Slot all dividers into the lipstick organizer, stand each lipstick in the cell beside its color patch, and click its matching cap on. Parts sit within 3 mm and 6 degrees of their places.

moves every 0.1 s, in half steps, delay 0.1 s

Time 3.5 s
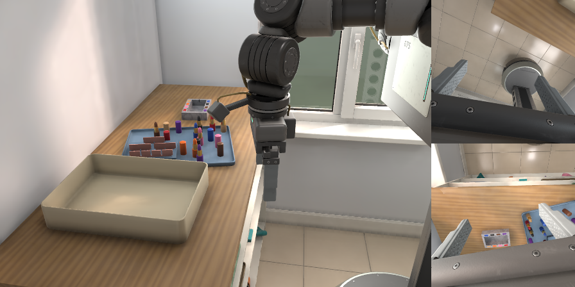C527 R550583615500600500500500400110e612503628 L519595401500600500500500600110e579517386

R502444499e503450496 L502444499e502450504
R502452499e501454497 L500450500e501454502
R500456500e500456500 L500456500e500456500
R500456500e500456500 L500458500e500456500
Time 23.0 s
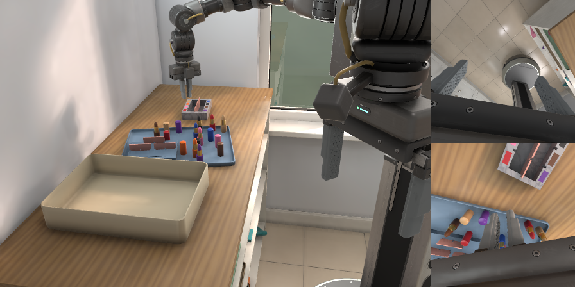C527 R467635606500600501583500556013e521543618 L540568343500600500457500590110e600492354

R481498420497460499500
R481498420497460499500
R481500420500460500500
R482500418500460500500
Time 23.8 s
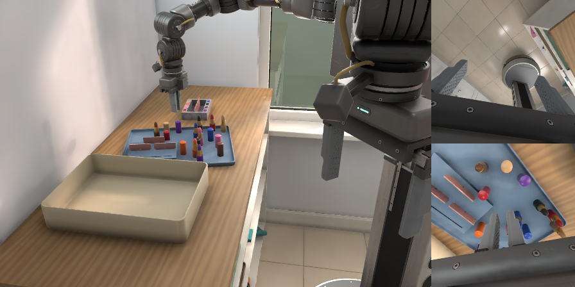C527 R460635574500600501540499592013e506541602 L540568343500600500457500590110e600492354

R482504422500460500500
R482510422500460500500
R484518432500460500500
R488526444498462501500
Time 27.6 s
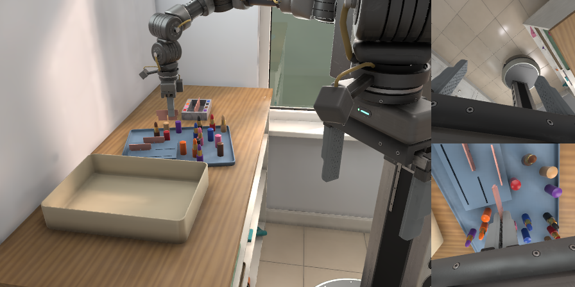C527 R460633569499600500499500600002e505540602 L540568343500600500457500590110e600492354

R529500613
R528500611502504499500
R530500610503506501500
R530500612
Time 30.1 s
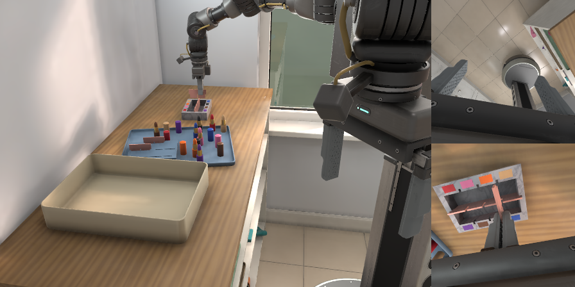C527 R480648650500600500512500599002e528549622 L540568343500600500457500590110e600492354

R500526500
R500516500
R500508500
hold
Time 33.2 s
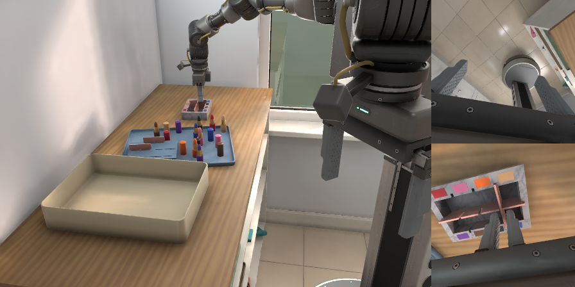C527 R480650650500600501512499599013e528548623 L539568343500600500457500590110e600492354

R483416461499498498500
R471446432499496498500
R457474408499494498500
R452490397
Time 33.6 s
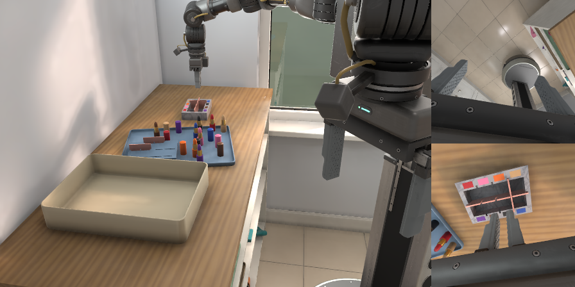C527 R476636641500600500510500600013e530545624 L540568343500600500457500590110e600492354

R449498396500496500500
R452500397500496500500
R454500398500496500500
R453498396498496501500
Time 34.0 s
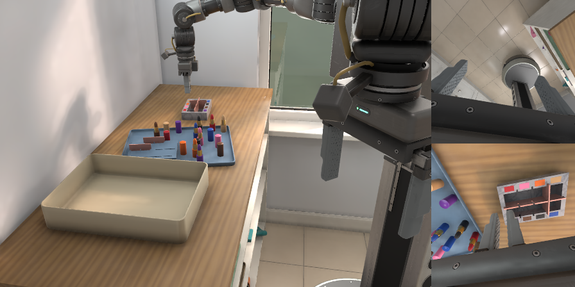C527 R466635620500600501507499600013e522544618 L539568343500600500457500590110e600492354

R452500397498496501500
R452500397500496500500
R452500399500496500500
R452500397500494500500
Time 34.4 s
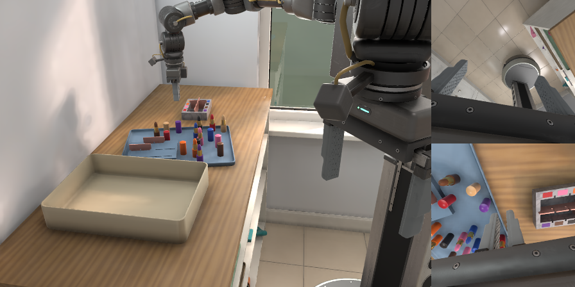C527 R457635600500600500504500600013e511545609 L540568343500600500457500590110e600492354

R452500397
R452498399500496500500
R454498398500496500500
R452500397500494500500
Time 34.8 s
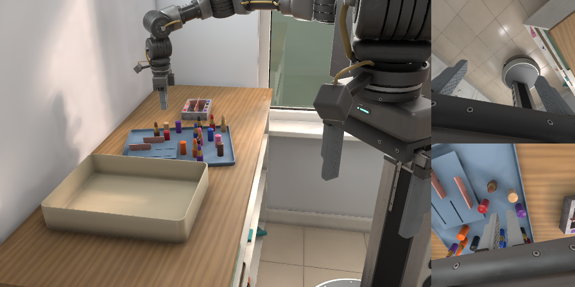C527 R447635580500600500501500600013e500546594 L540568343500600500457500590110e600492354

R452502399
R452506397498496501500
R460514408500496500500
R467524429500494500500
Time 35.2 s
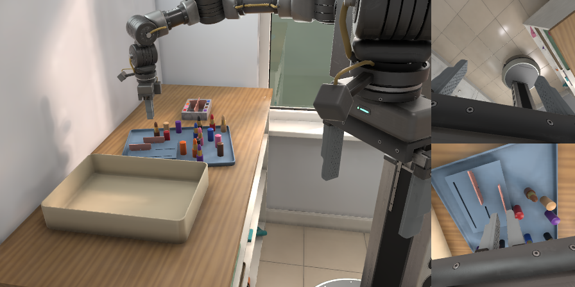C527 R438636559500600500498500600013e491548575 L539568343500600500457500590110e600492354

R480528454
R491526482
R498518496
hold
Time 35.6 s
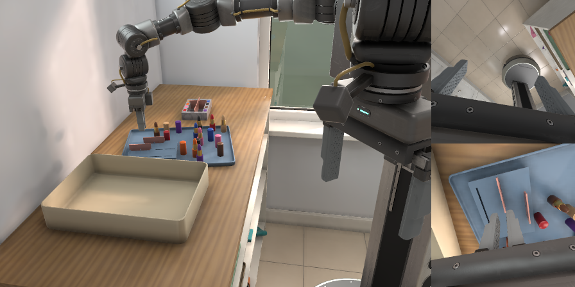C527 R434641551500600500496500600013e489551567 L539568343500600500457500590110e600492354

hold
hold
hold
hold
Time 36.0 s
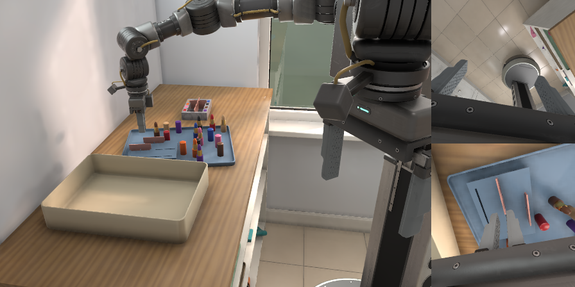C527 R434641551500600500496500600013e489551567 L540568343500600500457500590110e600492354

R500530500
R500560500
R500578500500498500500
R497574499
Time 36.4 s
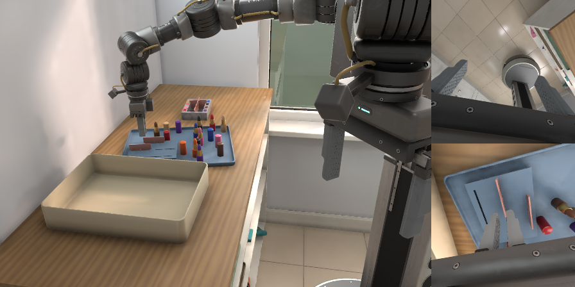C527 R434649551500600500496500600013e489557563 L540568343500600500457500590110e600492354

R499556498
R502536499
hold
R501504502
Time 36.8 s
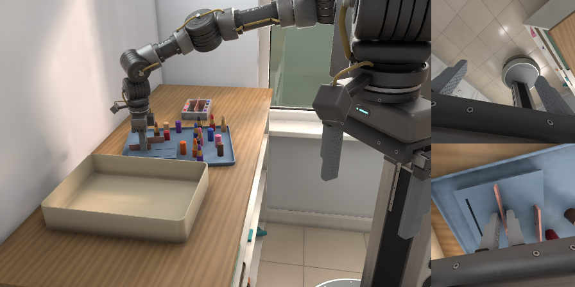C527 R434659551500600500495500600013e489563559 L539568343500600500457500590110e600492354

hold
hold
hold
R500500500500500500487
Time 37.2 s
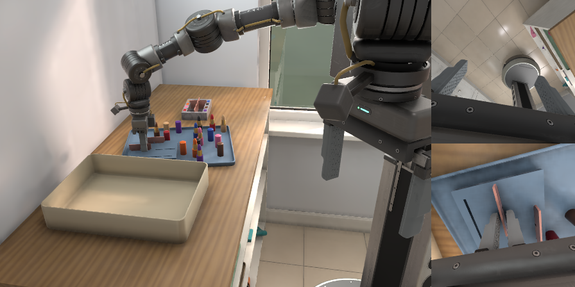C527 R434659551500600500495500600013e489563559 L539568343500600500457500590110e600492354

hold
hold
R500498500
R500492500
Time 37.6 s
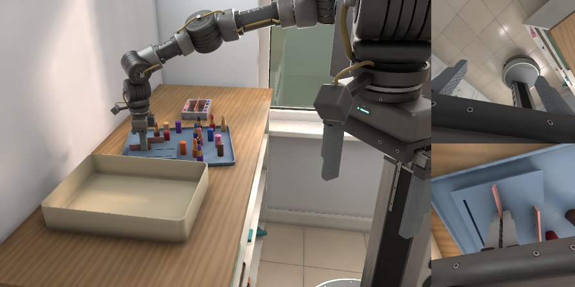C527 R434659551500600500495500600002e489563559 L540568343500600500457500590110e600492354

R500478500
R500458500
R500432500
R504412503e499434538
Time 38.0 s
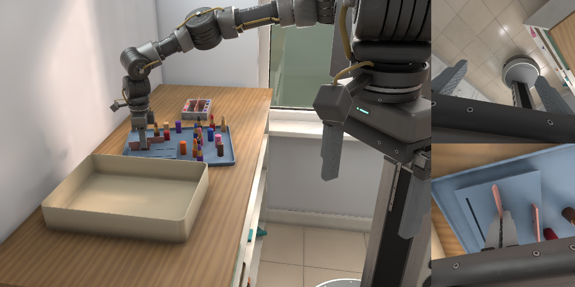C527 R434654551500600500495500600002e489558564 L539568343500600500457500590110e600492354

R505396506500502500500
R516410528
R531440563500504500500e524452584
R546472593499504498500e538466600
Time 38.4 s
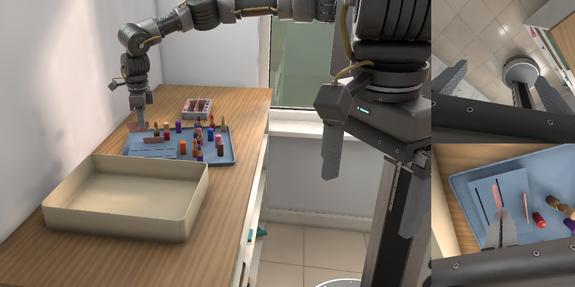C527 R436636554499600500496500600002e491545576 L540568343500600500457500590110e600492354

R554492605499506498500
R554498605499506498500
R553500603500506500500
R551498600500506500500
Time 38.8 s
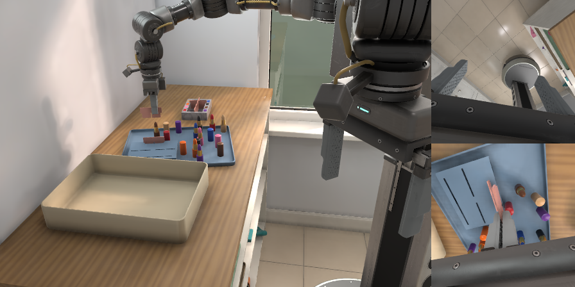C527 R446633575500600500500500600002e501543596 L539568343500600500457500590110e600492354

R552500601
R553500603500506500500
R552500606500506500500
R551500604500506500500
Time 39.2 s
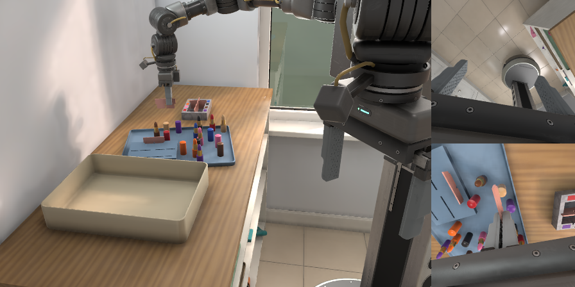C527 R457633598499600500504500600002e513543611 L540568343500600500457500590110e600492354

R551500604
R553500603502506499500
R553498603502506499500
R552500601500506500500
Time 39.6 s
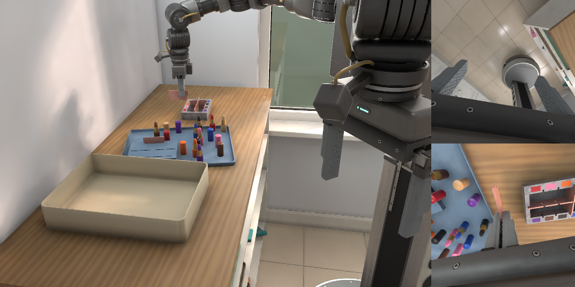C527 R466633616500600500508500600002e525544620 L540568343500600500457500590110e600492354

R551502604500504500500
R548516597500504500500
R542536586500504500500
R532550560
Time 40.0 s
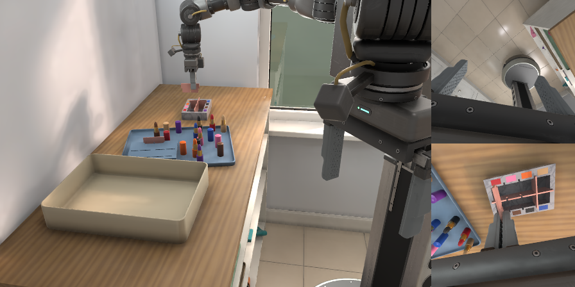C527 R476635636500600500511500599002e532545625 L540568343500600500457500590110e600492354

R515552531
R504542507
R499528498
R499514498
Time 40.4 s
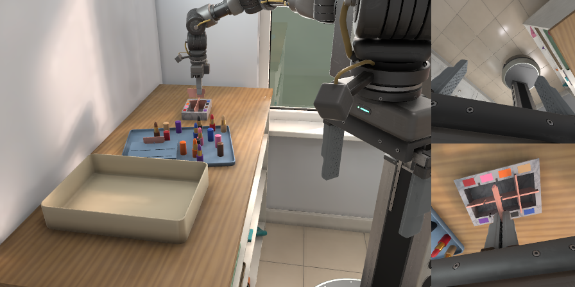C527 R479645642500600500511500599002e531546624 L539568343500600500457500590110e600492354

hold
hold
hold
hold
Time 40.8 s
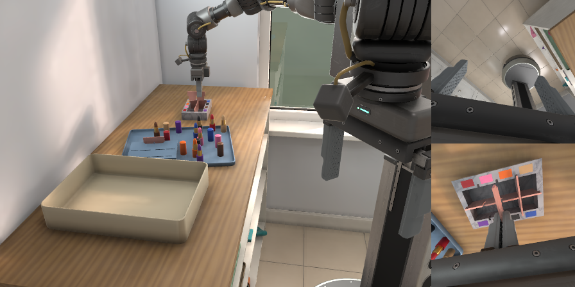C527 R479646642500600500511500599002e531547624 L540568343500600500457500590110e600492354

hold
hold
R502508499
R500516500
R500526500
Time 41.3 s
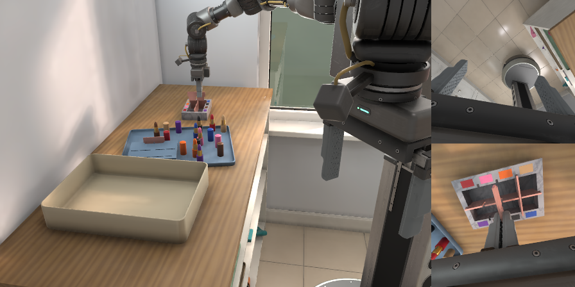C527 R479648642500600500511500599002e530547624 L540568343500600500457500590110e600492354

R500530500
R500526500
R500516500
R500506500
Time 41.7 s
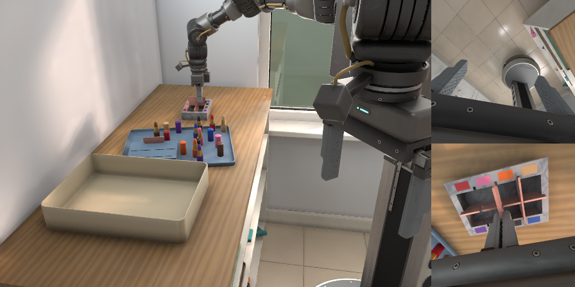C527 R479653642500600500511500599002e528549622 L539568343500600500457500590110e600492354

hold
hold
hold
R500512500
R500524500
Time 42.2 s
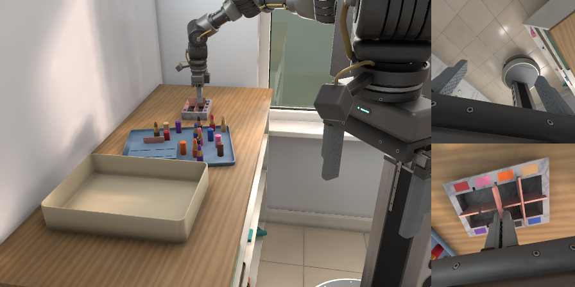C527 R479653642500600500511500599002e528549622 L540568343500600500457500590110e600492354

R500526500
R500518500
hold
hold
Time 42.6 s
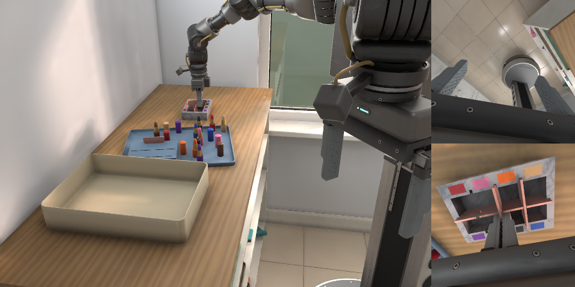C527 R479657642500600500511500599002e526551621 L539568343500600500457500590110e600492354

hold
hold
hold
R500508500
